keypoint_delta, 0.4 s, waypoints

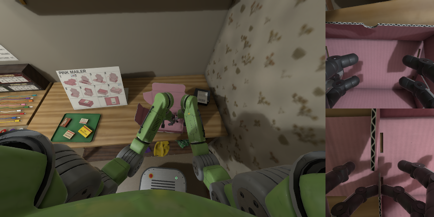R 143 747 383, 1 99 11, -100 0 9, 61, tips 19 -43 147, 18 34 147, -18 7 140, -18 -7 140. L 6 691 339, 0 100 5, -100 0 8, 60, tips 18 38 138, 18 -38 139, -18 -38 139, -18 38 139. Base. Camera 781, 0 84 54, 100 0 0

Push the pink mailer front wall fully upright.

R500500500505499499496499500t500500500m500490495r500510495 L500500500505501500496501500t500500500i500500500m500500500r500501500 B500500500
